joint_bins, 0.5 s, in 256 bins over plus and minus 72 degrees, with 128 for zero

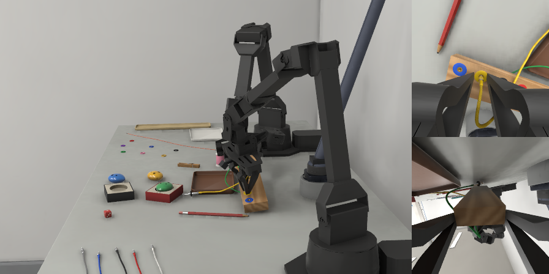R joints 52 16 149 138 68 -162, 190 -98 75, -2 98 -18, -99 1 14, 60. L joints 63 13 108 17 52 -109, 202 86 53, -15 -21 -97, 30 -94 16, 19. Camera 333 1450 527, -2 -97 -24, -100 3 -2

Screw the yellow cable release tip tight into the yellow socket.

128 128 128 128 128 128 214 128 128 128 128 128 228 72
